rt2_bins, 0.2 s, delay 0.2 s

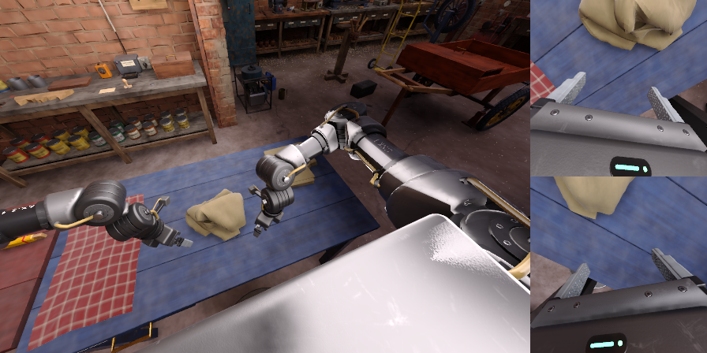R 389 -131 922, 16 12 -98, 63 -77 1, 110. L 445 183 932, 14 -15 -98, -73 -68 0, 110. Base. Camera 121 -28 1547, 58 -23 -78, -37 -93 0

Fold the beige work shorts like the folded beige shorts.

0 135 134 122 124 130 146 23 128 128 128 128 128 128 0 128 128 128
